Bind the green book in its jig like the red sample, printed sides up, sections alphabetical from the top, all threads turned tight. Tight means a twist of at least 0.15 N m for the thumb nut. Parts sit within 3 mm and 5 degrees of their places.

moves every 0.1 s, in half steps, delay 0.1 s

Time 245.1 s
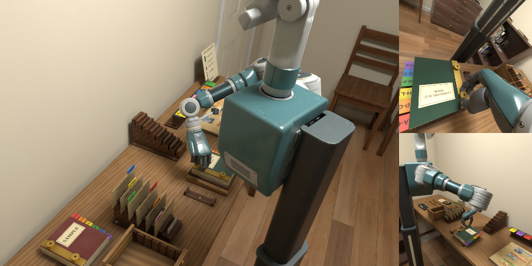C537 R521719494499600500545501411011t512533624i524558625m506560625r490543556l478542551e576640538

hold
Rt507518494i498492497m500490496
Rt502506499i499497499m500497499
Rt499500500i500501500m500501500
Rt499499500i500501500m500501500
R498500496t500499500i500502500m500502500
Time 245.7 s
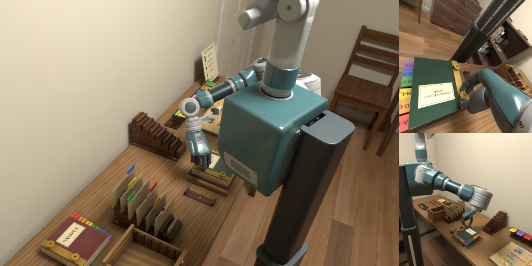C537 R521719494499600500545501411015t513531624i525560625m506561626r490543556l478542551e576640538

Rt500498500i500502500m500502500
Rt500495500i500507500m500505500r500499501l500499501
Rt501494500i500508500m500506500r500499502l500500503
Rt502497500i499506500r500498506l500499504
Ri499502500r500499504l501498506
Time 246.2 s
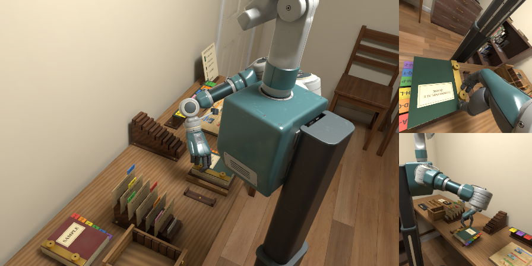C537 R520719494499600501545501411027t513525624i525568625m506567626r490542557l478542553e576640538

hold
Rr500500502l500500502
Rl500500502
Rr500500502
Rr500500502
Rr500500502
Rr500500502l501499501
Rr500500502
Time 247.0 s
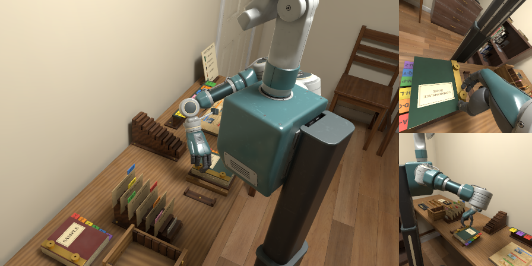C537 R520719494499600501545501411028t514525624i524568625m506569626r490541565l478539559e576640538

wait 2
R501500497500484500500
R501498497500466500500
R498498496500442500500
R498498496502422499500
R498498496502404499500e421488489
